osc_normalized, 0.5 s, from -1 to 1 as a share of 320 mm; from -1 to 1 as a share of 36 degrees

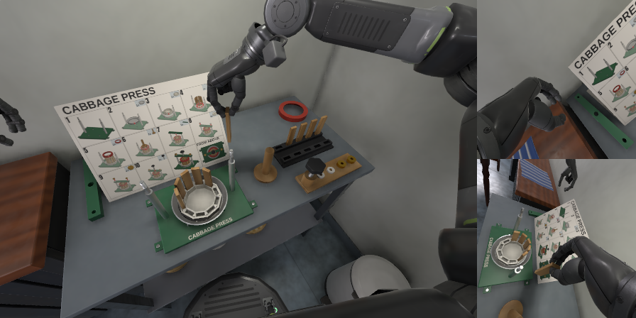R 465 -47 283, 0 0 -100, 27 96 0, 4, tips 15 38 124, 24 56 125, 7 57 125, -10 43 56, -22 42 51. L 491 449 256, 0 0 -100, -100 -7 0, 29, tips 15 -25 124, 23 -69 125, 6 -69 125, -10 -40 66, -21 -39 60. Base. Head -9 49. Camera 90 -11 574, 61 -11 -78, -16 -99 1

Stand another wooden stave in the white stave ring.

[-0.187, 0.142, -0.223, 0.001, 0.000, 0.630, 1.00, 0.000, 0.000, 0.000, 0.000, 0.000, 0.000, 0.000, 0.000, 0.000, 0.000, 0.000, 0.000, 0.000, 0.000, 0.000, -0.001, 0.001, 0.000, 0.000, 0.000, 0.000, 0.40, 0.000, 0.000, 0.000, 0.000, 0.000, 0.000, 0.000, 0.000, 0.000, 0.000, 0.000, 0.000, 0.000, 0.000, 0.000, 0.000, 0.000, 0.000, 0.000, 0.000]
